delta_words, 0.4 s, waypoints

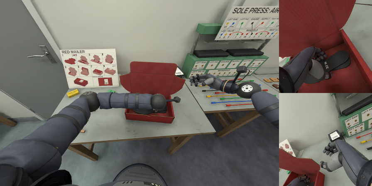R 318 352 436, -88 42 22, 26 3 96, 32, tips 15 24 124, 21 70 126, 4 70 126, -13 71 122, -27 73 109. L 101 522 368, 7 100 0, 10 -1 -99, 59, tips 15 -10 124, 21 -84 125, 4 -84 125, -13 -84 122, -27 -86 109. Base. Head 6 46. Camera 545, 0 72 70, 100 0 0

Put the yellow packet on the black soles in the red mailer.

R right 0 close 1t500500500m500500500r500500500l500500500 L left 3 up 84 near 2 open 1t500501500i500500500m500499500r500500500l500500500
